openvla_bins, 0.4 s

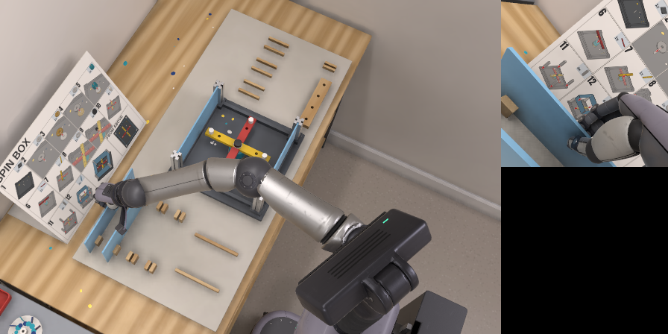R -371 103 1603, -6 41 91, -90 -42 13, 0, tips 13 33 104, 17 46 102, 3 47 106, -8 34 56. Base. Camera 1608, 6 -41 -91

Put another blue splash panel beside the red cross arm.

130 118 106 128 128 128 0 129 137 123 128 128 128 129 126 126 128 128 128 128 128 128
